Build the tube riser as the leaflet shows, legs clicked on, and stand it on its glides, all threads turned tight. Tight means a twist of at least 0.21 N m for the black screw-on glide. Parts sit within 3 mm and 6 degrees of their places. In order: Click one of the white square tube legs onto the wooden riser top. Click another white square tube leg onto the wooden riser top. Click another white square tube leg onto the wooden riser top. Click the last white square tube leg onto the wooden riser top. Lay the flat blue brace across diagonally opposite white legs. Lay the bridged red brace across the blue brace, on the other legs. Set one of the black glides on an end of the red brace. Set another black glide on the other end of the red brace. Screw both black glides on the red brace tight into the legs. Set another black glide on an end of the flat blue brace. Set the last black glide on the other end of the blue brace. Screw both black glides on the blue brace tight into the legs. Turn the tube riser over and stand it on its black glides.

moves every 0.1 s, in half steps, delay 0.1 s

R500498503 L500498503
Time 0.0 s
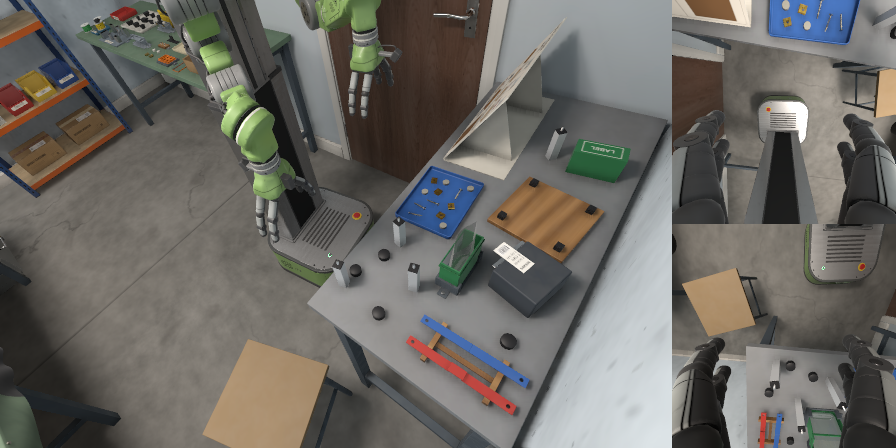C551 R439650384500600500553500585126t518426647i518574647m482574647r482426647e409607452 L495636466500600500447500415126t518574647i518426647m482426647r482574647e464601531

R501500499500506500500t500506500i500494500m500494500r500506500
R507504493500514500500t500512500i500489500m500489500r500511500
R514508483500528500500t500511500i500489500m500489500r500511500 L499500501
R522514474500542500500t500509499i500489499m500489499r500511499
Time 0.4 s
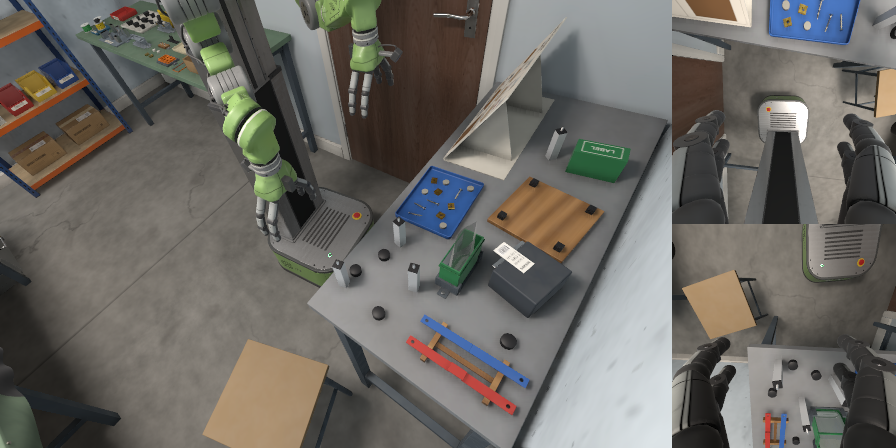C551 R441651382500600500561500579111t518437647i518564647m482564647r482436647e410608450 L495636466500600500447500415126t518574647i518426647m482426647r482574647e464601531

R532520464500558500500t500506500i500489500m500489500r500511500
R538522456499570499500t500505500i500489500m500489500r500511500
R542524451497576500500t500506500i500488500m500488500r500512500
R542524451497576500500t500507500i500489500m500489500r500511500
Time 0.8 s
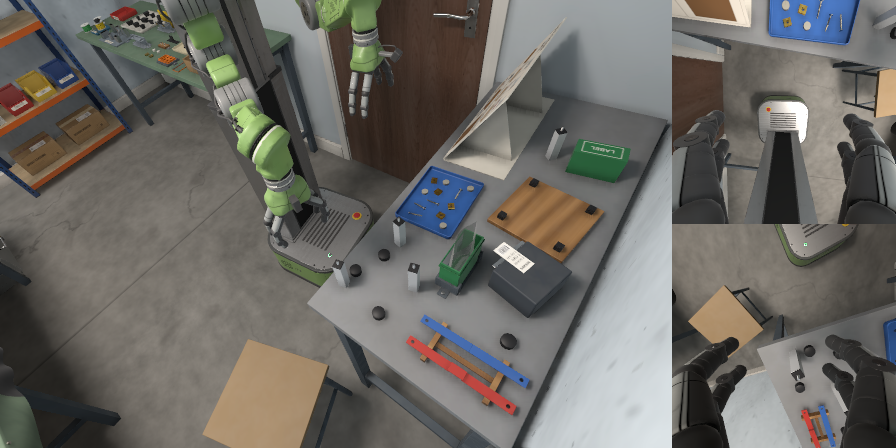C551 R448656373500600501590500543091t518444647i518551647m482551647r482449647e416612440 L495636466500600500447500415126t518574647i518426647m482426647r482574647e464601531

R542524451499576499500t500508500i500489500m500489500r500511500
R542524451499578499500t500508500i500488500m500488500r500512500
R542526454499576499500t500508500i500488500m500488500r500512500
R539528457497572500500t500509500i500488500m500488500r500512500
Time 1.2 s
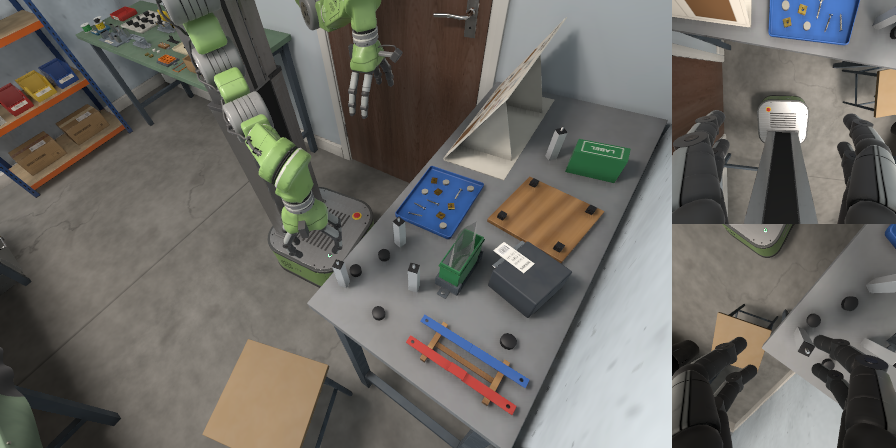C551 R456661364499600501600501497070t518453647i518539647m482539647r482461647e421615432 L495636466500600500447500415126t518574647i518426647m482426647r482574647e464601531

R532528464499560499500t500509500i500489500m500489500r500511500
R524526473499546499500t500511500i500495500m500495500r500505500
R514522486497530497500t500512500i500495500m500495500r500505500
R507516496496516499500t500508500i500499500m500499500r500501500
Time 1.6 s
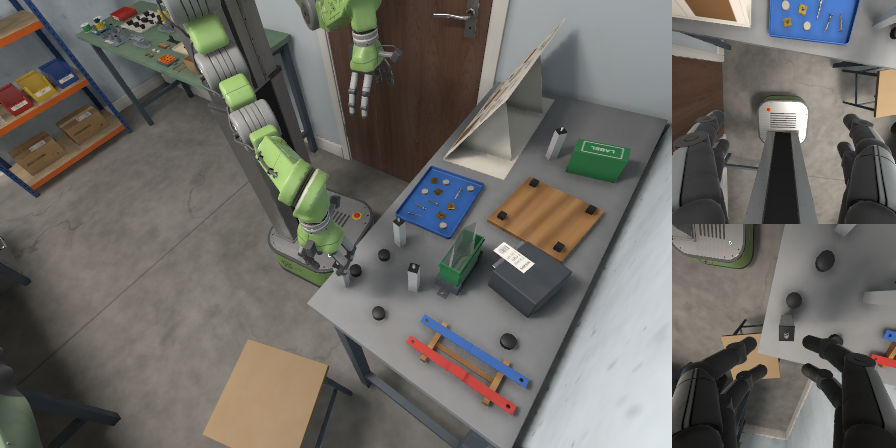C551 R462667356499600501591501459048t518464647i518529647m482529647r482471647e426615424 L495636466500600500447500415126t518574647i518426647m482426647r482574647e464601531

R503510500t500512497i500479494m500479494r500521494
Rt500502500i500499500m500499500r500501500
R500498503500500500500t500508498i500490497m500490497r500510497
Rt500499501i500509502m500509502r500491502
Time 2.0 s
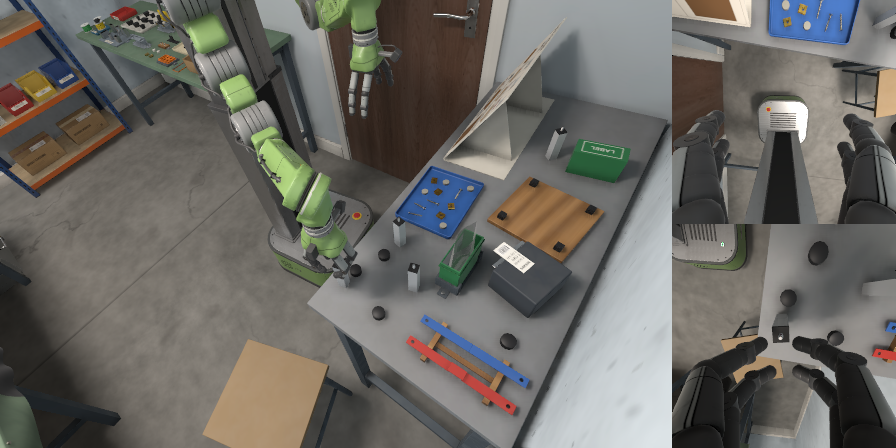C551 R463669356500600500589500454029t518474646i518520645m482520645r482480645e426616423 L495636466500600500447500415126t518574647i518426647m482426647r482574647e464601531

R499498501
R497504503
R497510506500498500500
R497522506
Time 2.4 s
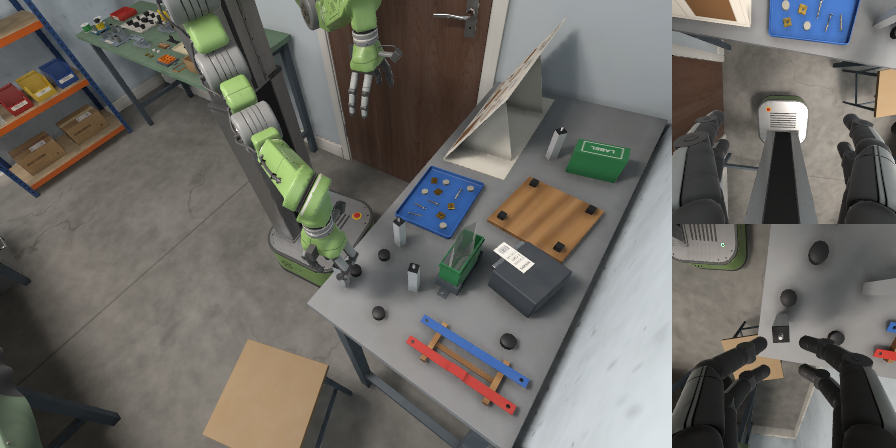C551 R463670356500600500589500455035t518474646i518525646m482525646r482475646e426616423 L495636466500600500447500415126t518574647i518426647m482426647r482574647e464601531

R497538506500498500500
R497554506
R499568504499498499500
R499572504
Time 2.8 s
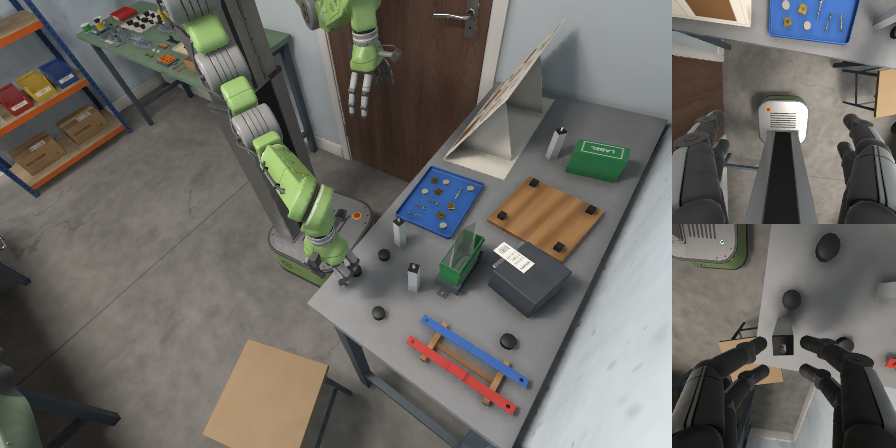C551 R463679357500600500590501456035t518474646i518526646m482526646r482474646e426619424 L495636466500600500447500415126t518574647i518426647m482426647r482574647e464601531

R497568503
R499554501
R500542503
R500526503
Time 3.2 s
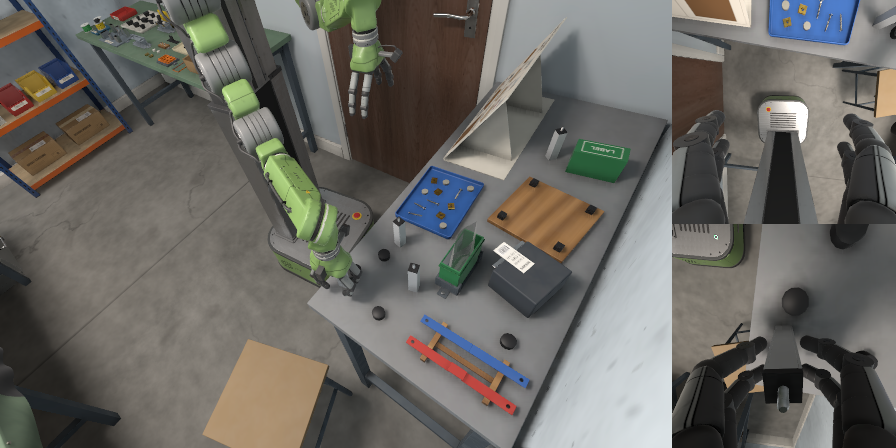C551 R462692356500600500590500456035t518474646i518526646m482526646r482474646e426621424 L495636466500600500447500415126t518574647i518426647m482426647r482574647e464601531

R500516503
hold
R499500501
hold
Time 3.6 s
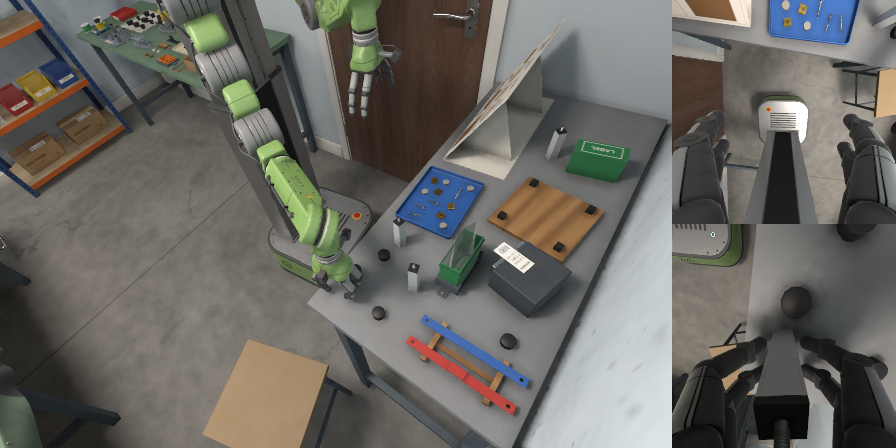C551 R463695356500600500590500456035t518474646i518526646m482526646r482474646e426622424 L495636466500600500447500415126t518574647i518426647m482426647r482574647e464601531

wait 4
R500496506
hold
R499496504
hold
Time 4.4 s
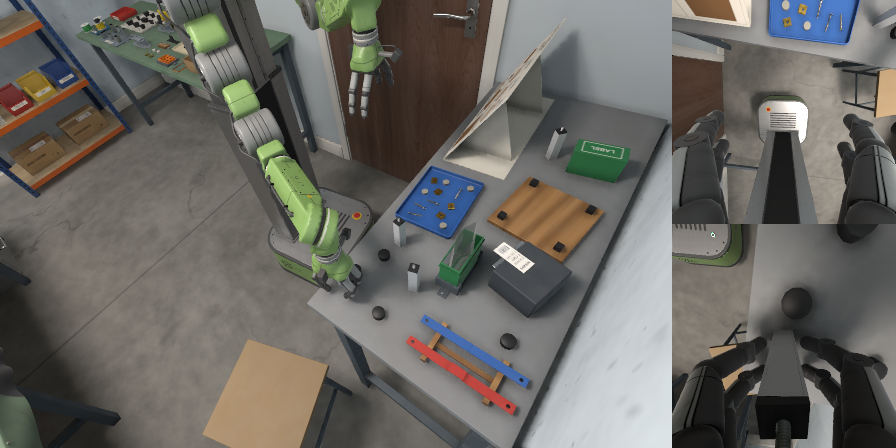C551 R463695357500600500590500456035t518474646i518526646m482526646r482474646e426622424 L495636466500600500447500415126t518574647i518426647m482426647r482574647e464601531

hold
Rt500502500i500497500m500497500r500503500
R500496503t500508500i500492500m500492500r500508500
Rt500511500i500489500m500489500r500511500
R500498503t500511500i500489500m500489500r500511500
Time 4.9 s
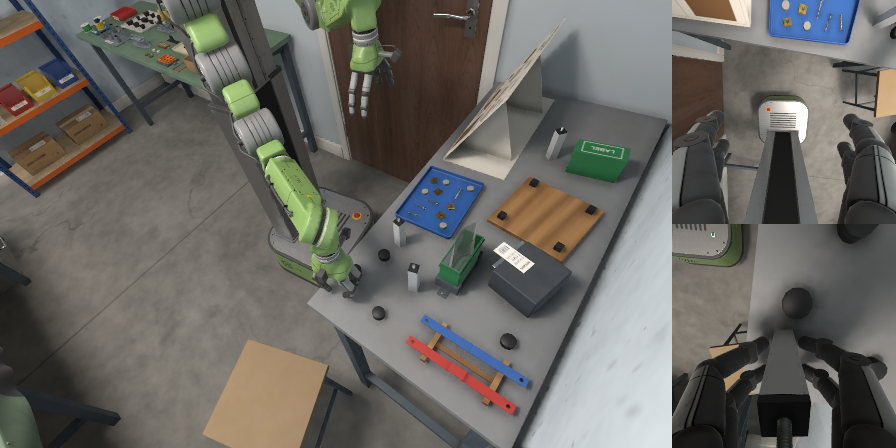C551 R463695357500600500590500456027t518479646i518522646m482522646r482478646e426622424 L495636466500600500447500415126t518574647i518426647m482426647r482574647e464601531

Rt500504499i500493498m500493498r500507498
R499496501t500519490i500470484m500472485r500528485
R497484503t500534478i500452465m500456467r500544467
R499468501t500541470i500447454m500455459r500545459
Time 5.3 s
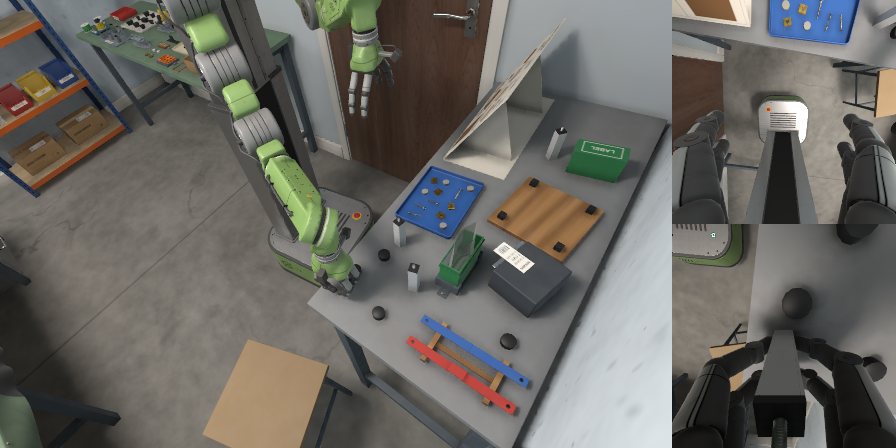C551 R462695357500600500590500456016t518484646i518516646m482505642r482495642e426622424 L495636466500600500447500415126t518574647i518426647m482426647r482574647e464601531

R500444503t500539472m500460464r500540464
R500420503t500540471i500446453m500459463r500541463
R499400504t500539472
R500392503
